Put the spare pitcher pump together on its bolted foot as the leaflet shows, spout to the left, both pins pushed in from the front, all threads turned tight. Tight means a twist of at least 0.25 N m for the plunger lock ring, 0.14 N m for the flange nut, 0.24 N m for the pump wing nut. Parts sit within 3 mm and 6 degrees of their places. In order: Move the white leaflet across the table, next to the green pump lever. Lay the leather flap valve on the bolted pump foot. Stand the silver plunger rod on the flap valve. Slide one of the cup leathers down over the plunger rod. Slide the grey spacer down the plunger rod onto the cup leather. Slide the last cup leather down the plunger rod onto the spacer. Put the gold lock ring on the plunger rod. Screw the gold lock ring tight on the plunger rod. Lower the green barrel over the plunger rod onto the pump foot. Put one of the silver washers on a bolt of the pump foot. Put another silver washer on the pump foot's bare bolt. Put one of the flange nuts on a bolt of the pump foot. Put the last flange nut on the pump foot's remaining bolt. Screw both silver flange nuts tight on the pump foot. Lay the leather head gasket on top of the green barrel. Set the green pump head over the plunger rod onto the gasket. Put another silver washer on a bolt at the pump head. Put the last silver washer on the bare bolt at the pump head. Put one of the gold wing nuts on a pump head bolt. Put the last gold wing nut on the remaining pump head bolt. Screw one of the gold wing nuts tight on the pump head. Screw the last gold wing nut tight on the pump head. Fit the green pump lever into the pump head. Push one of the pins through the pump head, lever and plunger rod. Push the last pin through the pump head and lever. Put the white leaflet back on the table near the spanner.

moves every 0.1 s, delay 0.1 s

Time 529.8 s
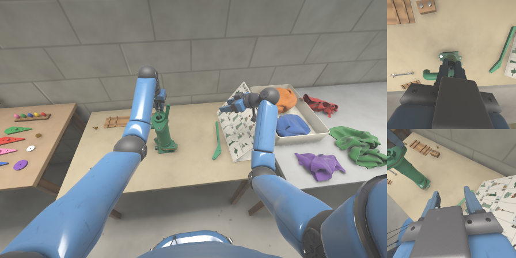C551 R540638400440564547562500579060e563638302 L456647403502598517599500488021e451609315

hold
hold
L500492499
L499484498
L496479499502500500500
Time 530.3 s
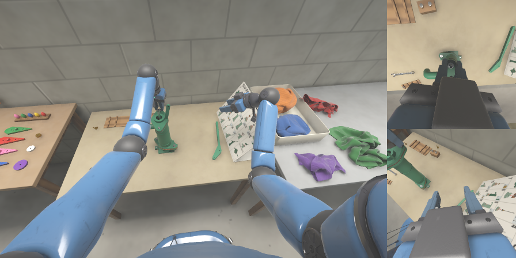C551 R540638400440564547562500579060e563638302 L456644402502598517599500488021e451609315

L490480499504499499500
L475496497504498498500
L459516493504497497500
L453527487505496496500
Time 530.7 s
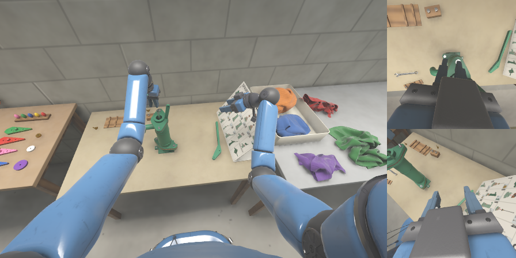C551 R540638400440564547562500579060e563638302 L448641401504597523600499491021e447611314

L453529481506495497500
L455528475506494498500
L458526471506494499500
L460526468506494499500
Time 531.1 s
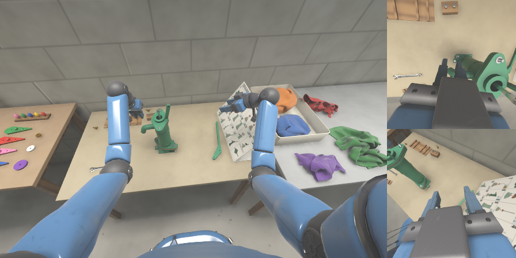C551 R540638400440564547562500579060e563638302 L425655390505594533600495499021e435630298

L460526467506493499503
L461527465506493500500
L462527464506494501500
L464527463506494501500
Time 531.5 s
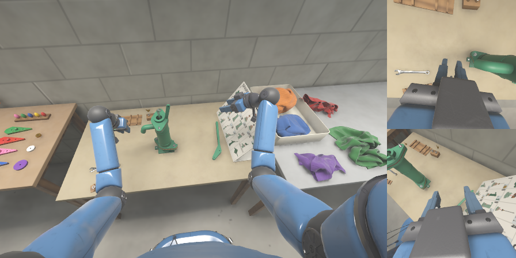C551 R540638400440564547562500579060e563638302 L407667375502591542599494509024e431643280

L465526462507493501500
L466525460507493502500
L467525459506493502500
L467525458506493502500
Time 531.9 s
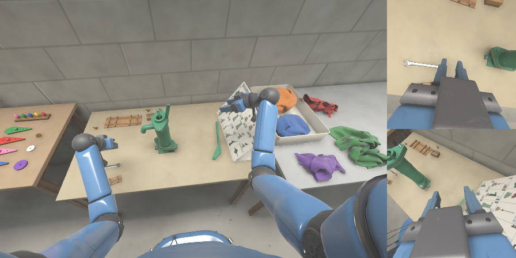C551 R540638400440564547562500579060e563638302 L394677359496586550598494517024e432650265

L468524457506493503500
L470523456506493504500
L471523455506493504500
L473523456506493504500
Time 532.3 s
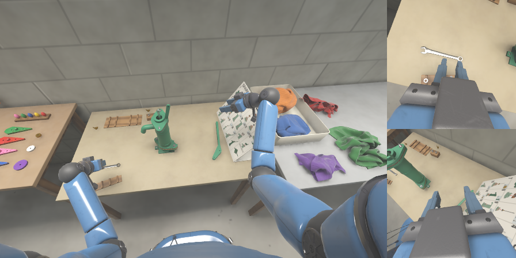C551 R540638400440564547562500579060e563638302 L380688340487581557596496527024e438654248

L476522458505493504500
L481521465504494504500
L486519474503495503500
L491515485501496502500
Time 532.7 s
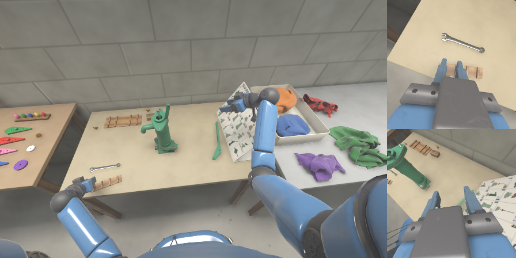C551 R540638400440564547562500579060e563638302 L370698322476575562593499537024e447656236

L496511493
L498505498500499501500
hold
hold
